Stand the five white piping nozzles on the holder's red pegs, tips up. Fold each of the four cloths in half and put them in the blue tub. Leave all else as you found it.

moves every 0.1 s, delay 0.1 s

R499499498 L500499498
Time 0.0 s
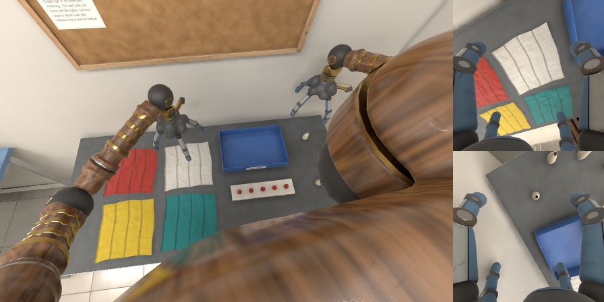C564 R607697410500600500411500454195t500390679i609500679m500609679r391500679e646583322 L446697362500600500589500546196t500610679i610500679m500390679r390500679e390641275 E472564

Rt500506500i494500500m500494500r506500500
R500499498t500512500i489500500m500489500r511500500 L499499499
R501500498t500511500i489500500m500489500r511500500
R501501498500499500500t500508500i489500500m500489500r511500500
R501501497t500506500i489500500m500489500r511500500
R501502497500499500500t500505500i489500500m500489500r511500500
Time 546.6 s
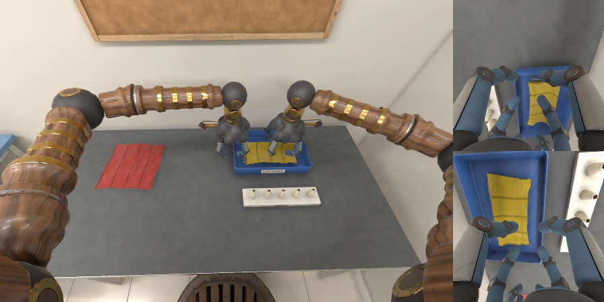C552 R555660382500600509430507429060t500460679i540500679m500540679r460500679e642591314 L505661381500600509429494570060t500540679i539500679m500461679r461500679e406582348 E500552

R459496493498499500500 L464495492e469497488
R459497493 L464496493498500500500e471496488
R461497494499500500500 L466497494e474497488
R465498494 L469498494
R469498495499500500500 L473498495
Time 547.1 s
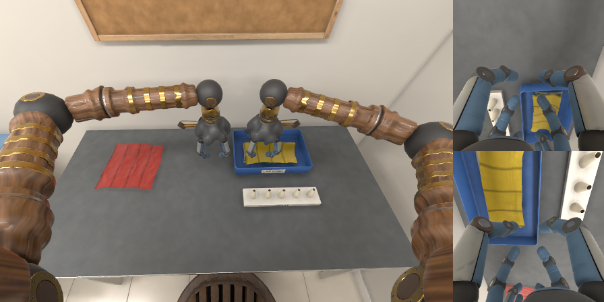C552 R534659379500600506430505429060t500460679i540500679m500540679r460500679e629592327 L486659378501600506429496570060t500540679i540500679m500461679r461500679e389581341 E500552

R475499496e480500514 L477499496499500501500
R480499497e484499511 L481499497
R486499497e489500507 L487499498
R491500497 L492499499
R495500498 L496499499
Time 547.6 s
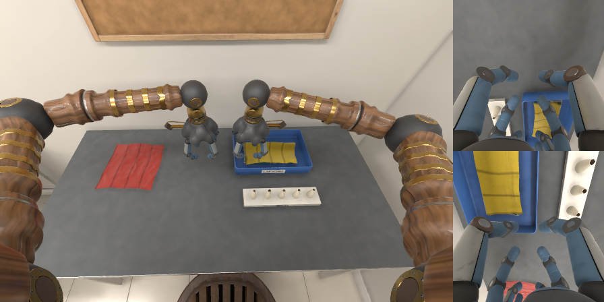C552 R523659377501600505430504429060t500460679i540500679m500540679r460500679e619592334 L476659377500600505429496570060t500540679i540500679m500461679r461500679e380580335 E500552

hold
hold
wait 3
R501499499 L501500499
L502500499
R501499499
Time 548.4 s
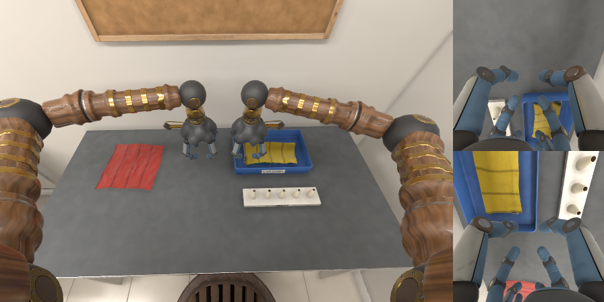C552 R522659377500600506430504429060t500460679i540500679m500540679r460500679e618592334 L475659377500600505429496570060t500540679i540500679m500461679r461500679e379580335 E500552

hold
hold
hold
L500499499 B498504500
B494510500
B490518500
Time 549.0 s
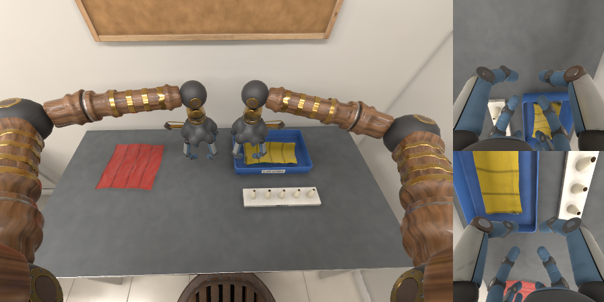C552 R522659377500600505430504429060t500460679i540500679m500540679r460500679e618592334 L476659377500600505429496570060t500540679i540500679m500461679r461500679e379580335 E500552

B486526500
B482533501
B479539501
B476544501
B474549500
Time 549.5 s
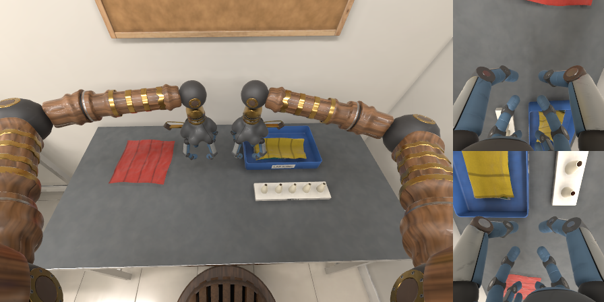C552 R522659377500600506430504429060t500460679i540500679m500540679r460500679e618592334 L475659376500600505429496570060t500540679i540500679m500461679r461500679e378580335 E500552

B471553500
L499499499 B469556501
B468559501
B467561501
B466562501
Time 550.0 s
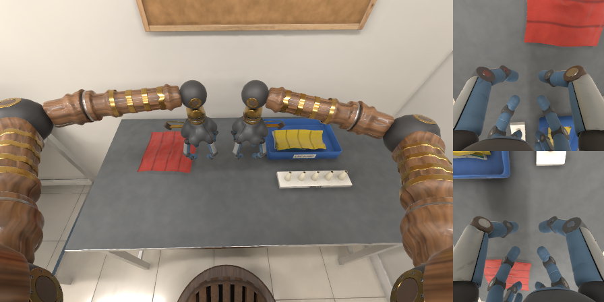C552 R522659377500600506430504429060t500460679i540500679m500540679r460500679e618592334 L476659377500600505429496570060t500540679i540500679m500461679r461500679e379580335 E500552

B466561501
B467560501
B469558501
B470555501
B472551501
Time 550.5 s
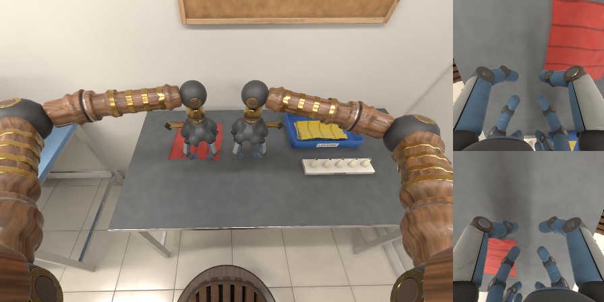C552 R522659377501600506430504429060t500460679i540500679m500540679r460500679e619592334 L476659377500600505429496570060t500540679i540500679m500461679r461500679e379580336 E500552

B475547501
B478542501
B480536500
B484529500
B488522500
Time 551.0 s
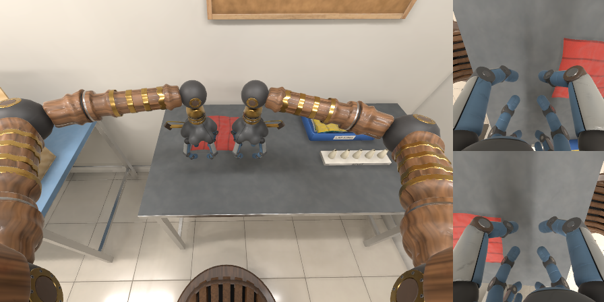C552 R523659377501600506430505429060t500460679i540500679m500540679r460500679e619592334 L476659377500600505429496570060t500540679i540500679m500461679r461500679e380580336 E500552

B492515500
B496507500
hold
hold
hold
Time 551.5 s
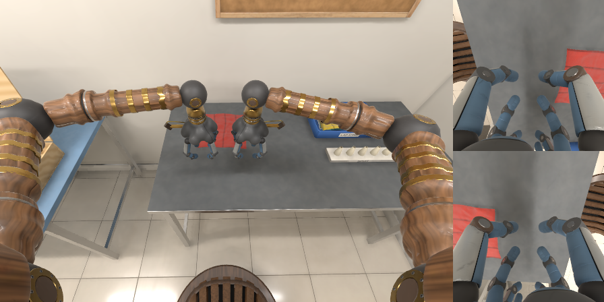C552 R523659377501600506430505429060t500460679i540500679m500540679r460500679e619592334 L476659377500600505429496570060t500540679i540500679m500461679r461500679e380580336 E500552

hold
hold
hold
hold
hold
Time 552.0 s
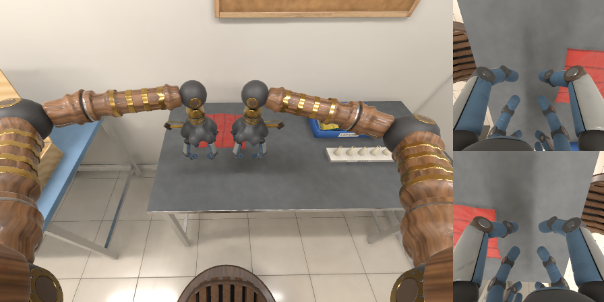C552 R522659377501600506430504429060t500460679i540500679m500540679r460500679e619592334 L476659377500600505429496570060t500540679i540500679m500461679r461500679e379580335 E500552

hold
R500499502 L500499503
R499499507 L499499507
R497500513499501500500 L499500513
R497501519 L498501519499501500500
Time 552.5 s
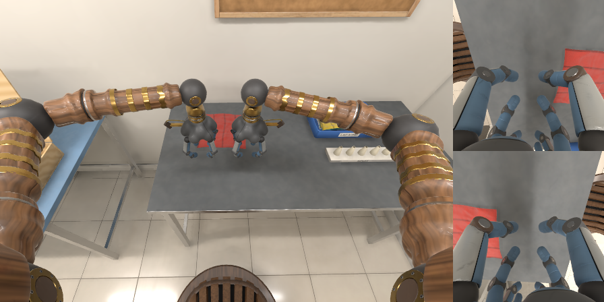C552 R522659380500600505430504429060t500460679i540500679m500540679r460500679e618592335 L475659379500600505429496570060t500540679i540500679m500461679r461500679e379580336 E500552

R496502525499501500500 L498502526
R496504530 L498504531499501500500
R495507535499501500500 L497507536499502500500e517501510
R494509538499502501500e476498512 L497509539499502500500e519501511
R494512538 L497512540e522504511
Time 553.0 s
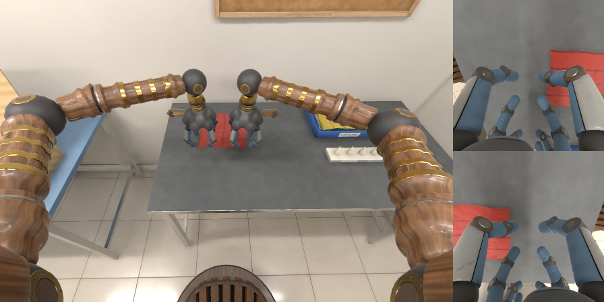C552 R519662396501600502428502430060t500460679i540500679m500540679r460500679e610592339 L474662396500600502431499572060t500540679i540500679m500461679r461500679e385581339 E500552

R496514537500501500500 L498514539500501500500e523507510
R496517535500501500500 L497516536500501500500e524508510
R496518534 L497518534
R497519532501501500500 L498519533501500500500
R498519530 L500520531
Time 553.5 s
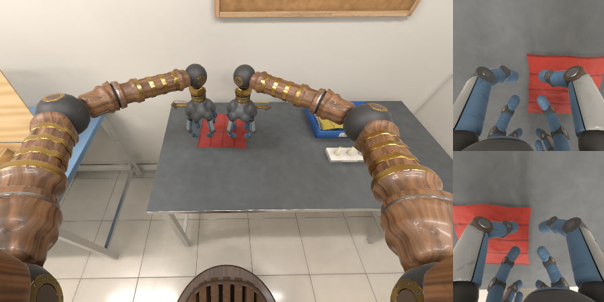C552 R517671416500600499427500432060t500460679i540500679m500540679r460500679e596592344 L473671417500600499432500573060t500540679i540500679m500461679r461500679e397584344 E500552

R499521527 L500521527
R499523525 L500522524
R500524521 L500523521e530509507
R500524517 L500525518
R500523513 L500523514
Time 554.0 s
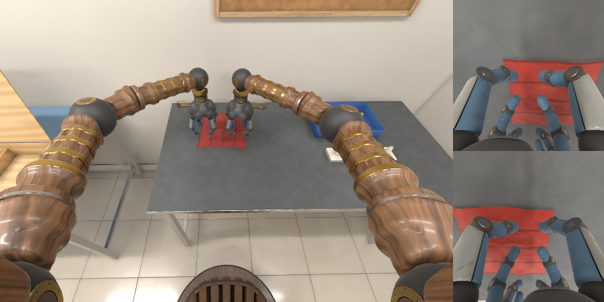C552 R517684429500600499427499432060t500460679i540500679m500540679r460500679e581596347 L473683431500600499432501573060t500540679i540500679m500461679r461500679e411589347 E500552

R500521510 L501521510
R501518508 L501518508
R501514506 L500514506
R501509504 L500509503
R500505501 L501506501
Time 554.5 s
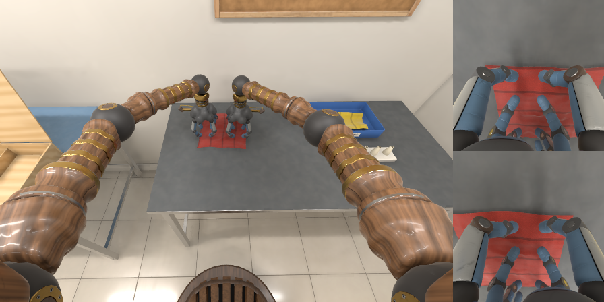C552 R517694435500600500427500432060t500460679i540500679m500540679r460500679e570600347 L472694437500600500432500573060t500540679i540500679m500461679r461500679e422595348 E500552

R500502499 L501502500
hold
hold
hold
R501499499
hold
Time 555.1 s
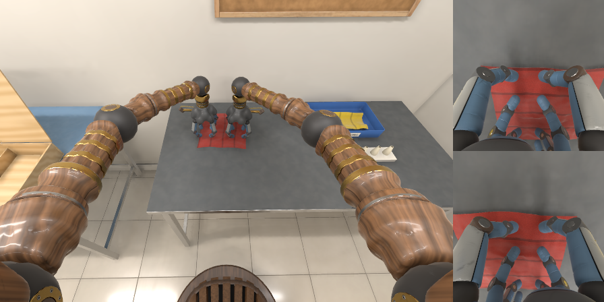C552 R517695436500600500427500432060t500460679i540500679m500540679r460500679e569600347 L473695437500600500432500573060t500540679i540500679m500461679r461500679e424596348 E500552

hold
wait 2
R500501498 L500501498
R500504498e488499501 L500504498
R500506498 L500506498
R500505498 L500506498
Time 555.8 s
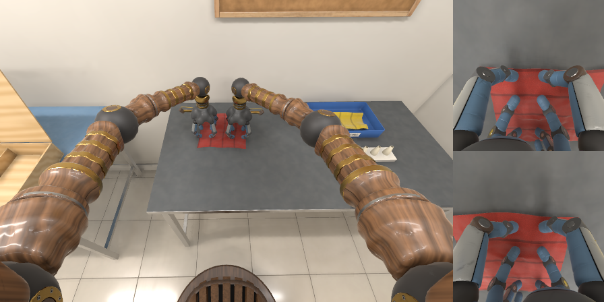C552 R517697436500600500427500432060t500460679i540500679m500540679r460500679e568600347 L473697437500600500432500573060t500540679i540500679m500461679r461500679e424596348 E500552

R501504498 L500504498
R501503498 L500503498
R500502498 L500502498
R500501498 L500501498
hold
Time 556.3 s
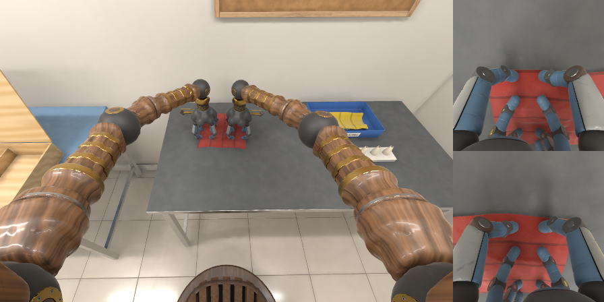C552 R517699436500600500427500432060t500460679i540500678m500540678r460500679e567601347 L472699437500600500432500573060t500540679i539500679m500461679r460500679e425598348 E500552

hold
Ri500500501 L500501498
L500502498
R501501496 L500502496m500499500
R501501494m501500501 L500502494i501500501
R501501491t500501500m501500501 L500502491
R500501488 L500502487r501499499
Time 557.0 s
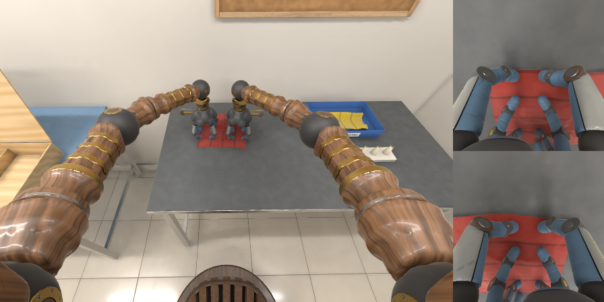C552 R517699435500600500427501432059t500460679i538499678m499539678r460500679e567601347 L472699437500600501432499573060t500540679i538501678m500461679r459501679e424598348 E500552

R500501484i503502501m502502501 L501502484i503499501r502498499
R501501481m502503501 L500502481i504498501r502497499e492501499
R501501479i504503501m503504501 L501501478i505497502m501498501
R501501477 L500501476499500500500i506497502m502497501
R501501474i505503501m503504501 L500501473i506497502
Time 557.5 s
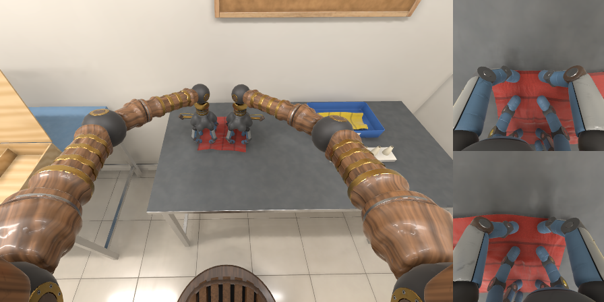C552 R517699427500600501427501432057t500461679i538499678m499538678r460500679e577603345 L473699428500600501432499573059t500540679i537501678m499462678r460499678e415598346 E500552

R501501471499499500500m503504501e517505495 L501501471i507497502r500501501
R501501469m503504501e518504494 L501501469m502497502
R501501468t500499500i505501502e518506493 L500501467i507497502
R501501468m502504501e517507492 L500501466499499500500
R500501468e515507492 L500502467
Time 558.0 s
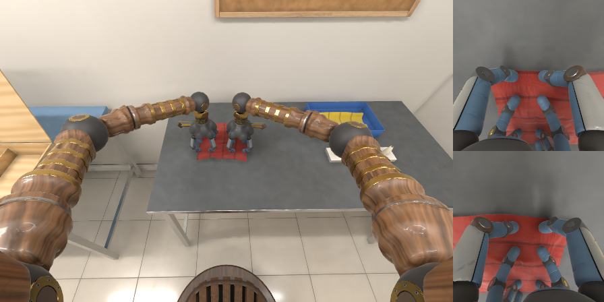C552 R517699413500600501427501431060t500460679i539500678m501540679r460500679e590606342 L473699414500600501432499573059t500540679i540499679m500461679r460500679e403599342 E500552

R500502468m500502501e515507491 L501502467m502497501
R501502468m500501501e514507492 L501502467i504499502
R501501468499499500500m500501501 L501502467m502496501
R501501468i506502502 L500502466e488503493
R500502468 L500502466i504498502e488502493
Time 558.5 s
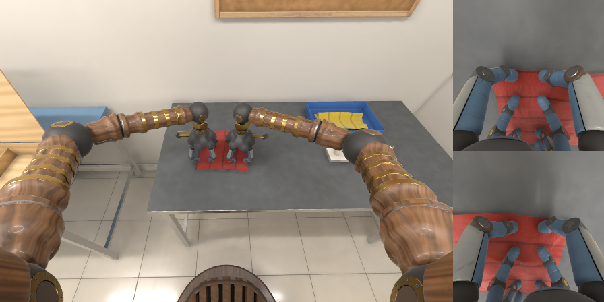C552 R517699397500600501428501431061t500460679i539500679m501540679r460500679e600608337 L473699398500600501431499572059t500540679i540501679m500461679r460500679e393600337 E500552

R501502468i506502502 L501502466m501496501e489504492
R501502467m500502500 L501502466499499500500e489504492
R501501467 L500502467
R501501468 L500502467
R500501468i507503503m500501501 L501502466
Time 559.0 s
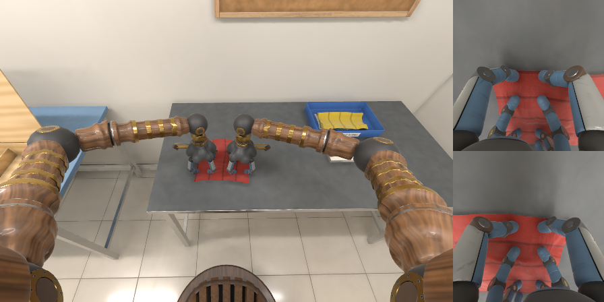C552 R517699381500600501428501431061t500460679i539499678m500541679r460500679e607612332 L473699382500600501431499572060t500540679i539501679m500460679r460500679e385601333 E500552

R500502468499499500500 L501501466
R500502468 L501501466i506497502
R501502467i508504503e509505492 L500502467i506497501
R501502467e509504492 L500502467499499500500
R501501469 L500501468i506497501m501498500
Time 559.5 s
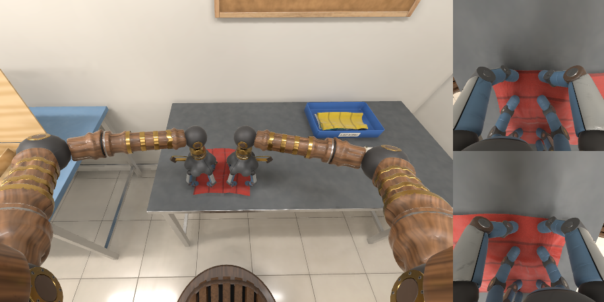C552 R517699365500600500429501430060t500460679i538499679m499539679r460500679e613614327 L473699365500600501430499572061t500540679i540500679m500460679r460500679e380603328 E500552

R501502470i509504502 L501501469
R501502472i509504502 L501501471
R500502474m501502500 L500501474i503499501e496502496
R500502476i509503502 L500501476r500500499
R500502478m502502500 L500501479i502499501
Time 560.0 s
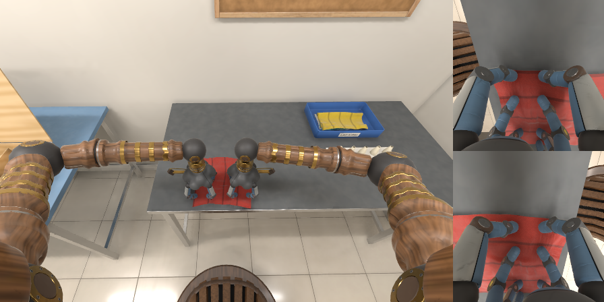C552 R518699352500600500429501430060t500460679i539500679m500540679r460500679e617617323 L474699351500600501430500571062t500540679i542499679m501459679r460501679e376605325 E500552

R501501481i509503503 L500501481m500500501
R501501484500499501500t500501500 L500501483i502499501
R501501487 L500500486500499500500m500500501r500500501
R501502489m499499500 L500500488
R500502490 L500501491
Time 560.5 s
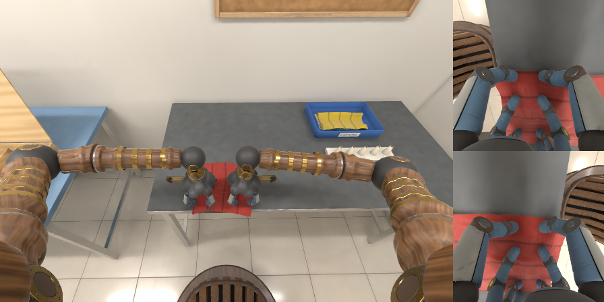C552 R518699344500600501430500429060t500461679i540500679m501541679r460500679e619619321 L474699343500600500429500571060t500540679i541499679m500460679r460500679e374607323 E500552

R500502492t500499500 L500501494
hold
Li502500501m501498500
Lr500499499
hold
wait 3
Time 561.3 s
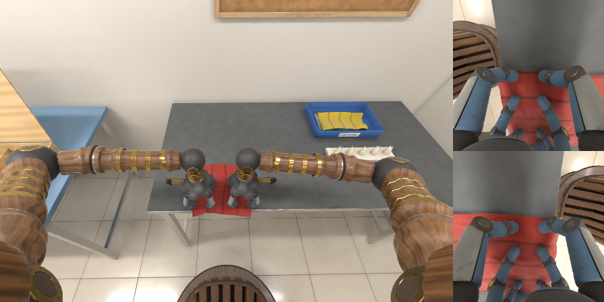C552 R518699342500600500430500429060t500460679i539500678m500540679r460500679e619619320 L474699342500600500429500571060t500540679i539500679m500460679r460500678e374607322 E500552

L500501497m501499501
R501502496i510504504 L500501495
L500501493
R500501495i510505504 L500501492
R500502495i511505504 L500501492m502497501
R500502495 L500501492
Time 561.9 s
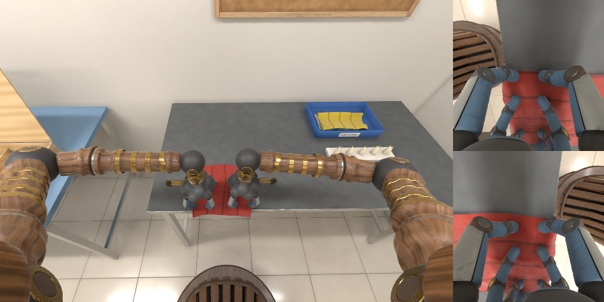C552 R518699342500600500430500429060t500460679i539500679m500540679r460500679e619619320 L474699340500600500429500571059t500540679i539501679m499461679r460500678e373607321 E500552

Ri511505503 Li504498502
hold
R501500497 L500499498i505497502m502496501
R501498497i512505503 L500497498
R500494498 L500493498
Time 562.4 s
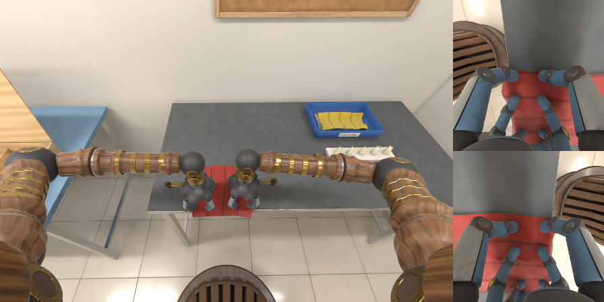C552 R518698341500600500430500429060t500460679i542502680m500540679r460500679e619619320 L474699338500600500429500571061t500540679i540500680m501459679r460500678e373608321 E500552

R500491498i507501501 L500490499m499501500
R501489499i497498499 L500489499i499501499
R501490500i491496497 L500490499i497502499m499502500
R500491500 L501492499i497502499
R500493499i494498498 L501493499i498501499
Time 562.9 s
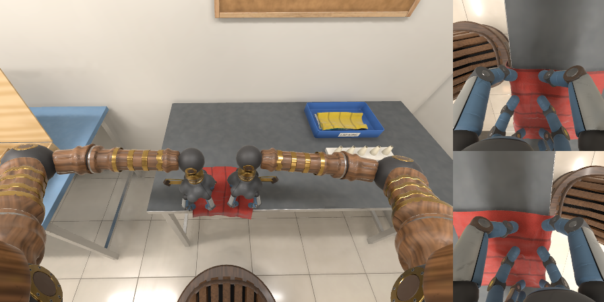C552 R518694341500600500429500429060t500460679i544501680m500540679r460500679e620618321 L474694338500600500429500571061t500540679i541500680m501459679r460500678e373606322 E500552

Lm499501499
R500499499
hold
hold
hold
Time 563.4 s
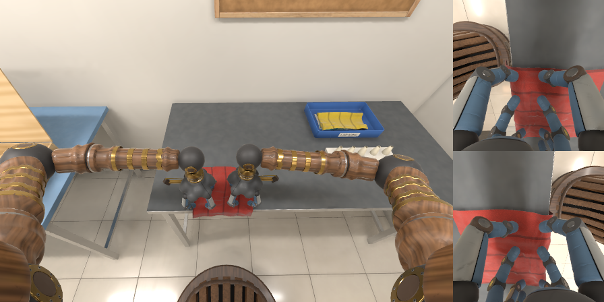C552 R518693341500600500429500429060t500460679i540500679m500540679r460500679e620617321 L474693338500600500429500571060t500540679i540500679m500461679r460500678e373605322 E500552

hold
L500500500
hold
hold
hold
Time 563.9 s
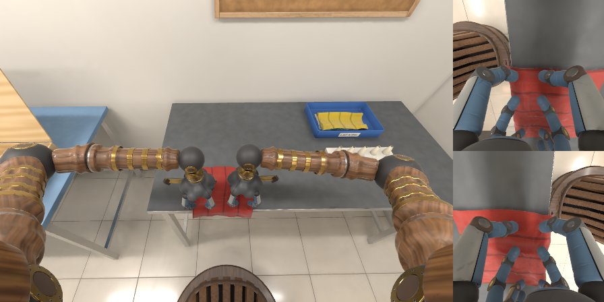C552 R518693341500600500429500429060t500460679i540500679m500540679r460500679e620617321 L474693338500600500429500571060t500540679i540500679m500461678r460500678e373605322 E500552

hold
hold
hold
B499500500
B490501500
B475503500
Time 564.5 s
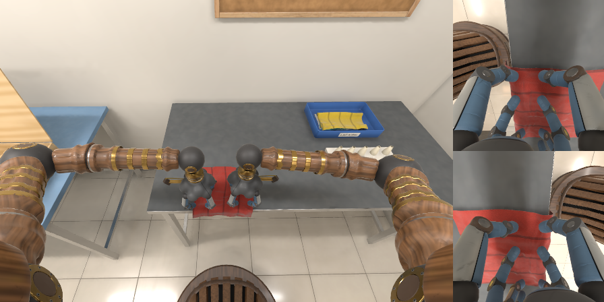C552 R518693341500600500429500429060t500460679i540500679m500540679r460500679e620617321 L474693338500600500429500571060t500540679i540500679m500461678r460500678e373605322 E500552

B460504500
B450505500
B446506501
B448506501
B456504500
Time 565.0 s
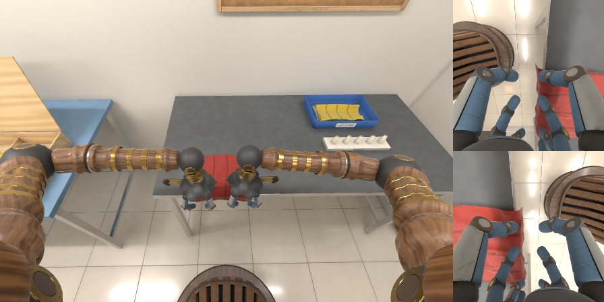C552 R518692340499600500429500429060t500460679i540500679m500540679r460500679e620617321 L474692338500600500429500571060t500540679i540500679m500461678r460500678e372605322 E500552

B469503500
B485502500
hold
hold
hold
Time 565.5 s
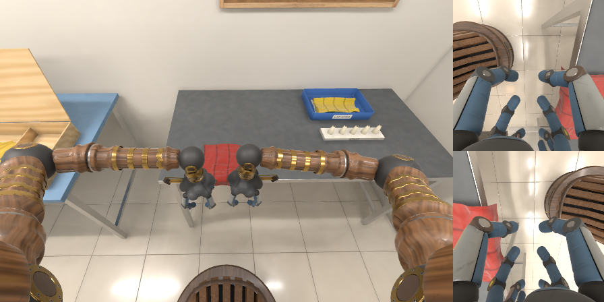C552 R518693342500600500429500429060t500460679i540500679m500540679r460500679e620617323 L474693340500600501429500571060t500540679i540500679m500461678r460500678e373605324 E500552

hold
hold
hold
hold
hold
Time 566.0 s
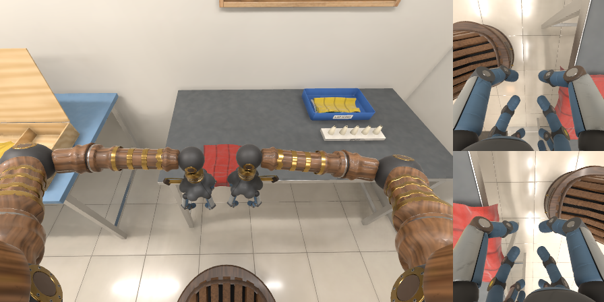C552 R518692341500600500429500429060t500460679i540500679m500540679r460500679e620617321 L474693338500600500429500571060t500540679i540500679m500461678r460500678e373605322 E500552

hold
R500500500501500500500t500499500i501500500m500502500r498500500 L500500500501500500500t500501500i501500500m500498500r499500500
R501500500503500500500t500493500i507500500m500507500r493500500 L500499500503500500500t500507500i507500500m500493500r493500500
R501500500504500500500t500488500i512500500m500513500r487500500 L501500502504501500500t500512500i512500500m500488500r488500500
R502500501505499500500t500484500i517500500m500516500r484500500 L501500504505501500500t500516500i516500500m500484500r484500500
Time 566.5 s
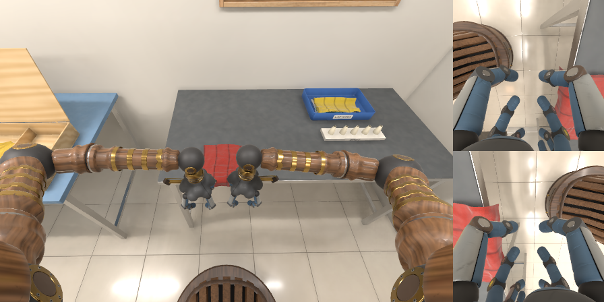C552 R518693341500600502429501429064t500458679i542500679m500542679r458500679e620617321 L474693339500600502429499571064t500542679i541500679m500459678r459500678e372605322 E500552

R502501503508499500500t500487500i514500500m500514500r486500500 L501501505508501500500t500513500i514500500m500485500r486500500
R503502504510499500500 L501502506510501500500t500508500
R503503504511499500500 L501504507511501500500i505500500
R503504505512499500500 L502504508513501500500m500499500
R503504505514499500500 L502504508514501500500
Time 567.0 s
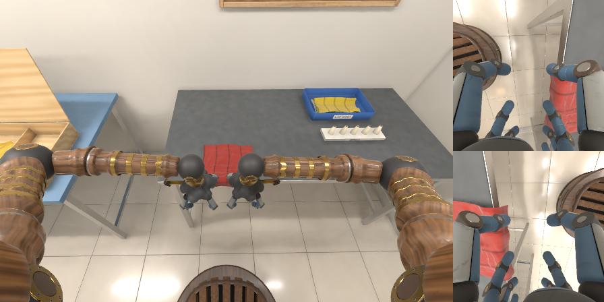C552 R519694344499599517431512429099t500441679i559500679m500559679r441500679e622617319 L474694343500599517431488571099t500559679i559500679m500440679r441500678e372606322 E500552

R504504505514499500500 L501504507513502499500
R503505505513499500500 L501504506513502499500
R503505505513499501500 L501505506514501499500
R503505504514499501500 L502505505514501500500
R503505504514498501500 L502505504514501500500
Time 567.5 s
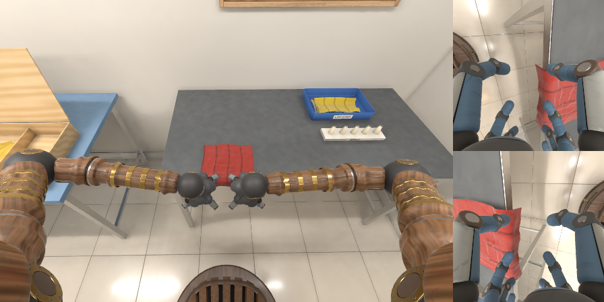C552 R521697348498591541432529433100t500440679i560500679m500560679r440500679e625618317 L475697348502591541432471568100t500559679i560500679m500440679r441500678e372609320 E500552

R504506504513498500500 L502506504514501499500
R504507504513499500500 L501507505513502499500
R503507504514499501500 L501507504513502499500
R503507504514499501500 L502507503514501499500
R503508503513499501500 L501508503514501499500
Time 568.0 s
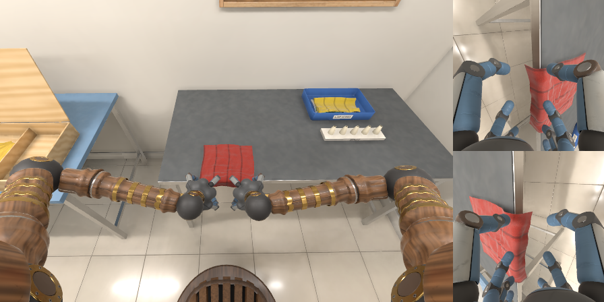C552 R522700352496578562433544440100t500440679i560500679m500560679r440500679e626621314 L476700352505578562434456561100t500559679i560500679m500440679r441500678e374615317 E500552

R502508503513499501500 L501508502513501499500
R502508502513499501500 L500509501512501499500
R501509501512499501500 L500509501512500499500
R501509500510500501500 L500509501510500499500
R500508500508500501500 L500508500509500499500
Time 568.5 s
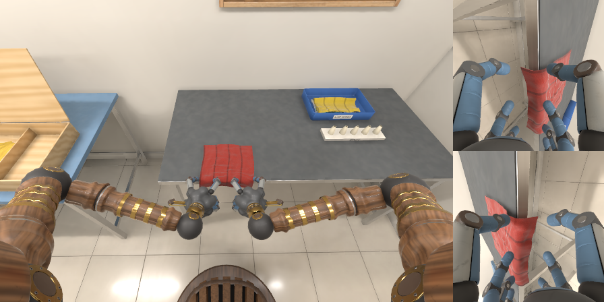C552 R523704355494561579433556451100t500440679i560500679m500560679r440500679e625626311 L476704355507561579433444549100t500559679i560500679m500440679r441500678e376622314 E500552

R500508500507500501500 L499507500507500499500
R500507499506500500500 L500507499505500500500
R500504499504500500500 L500505499504500500500
R500503499502500500500 L500503499503500500500
R500501499501500500500
